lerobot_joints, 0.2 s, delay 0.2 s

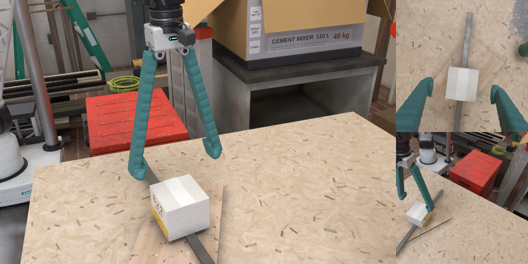R joints -39 30 73 0 77 30, 761 567 928, 0 0 -100, 15 -99 0, 160. Torso joints 190. Camera 1480 416 1384, -85 24 -47, 29 96 -3
{"j1.pos": -38.9, "j2.pos": 29.5, "j3.pos": 73.0, "j4.pos": 0.2, "j5.pos": 77.4, "j6.pos": 30.1, "grip.pos": 84, "t1.pos": 189.9}

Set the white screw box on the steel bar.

{"done": true}
